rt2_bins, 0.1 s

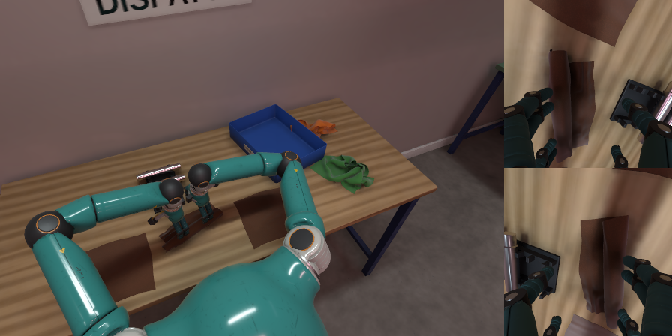R 488 -93 67, 27 4 -96, -95 -16 -28, 100, tips 0 -59 146, 12 58 147, -12 57 147. L 475 6 69, 27 4 -96, 95 15 27, 100, tips 0 59 146, 12 -59 146, -12 -58 147. Base. Camera -181 104 977, 58 -37 -72, -53 -85 1

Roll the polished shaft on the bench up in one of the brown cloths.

0 127 128 124 128 129 128 52 128 128 128 128 128 128 128 128 128 127 128 125 128 129 128 52 128 128 128 128 128 128 128 128 128 128 128 128
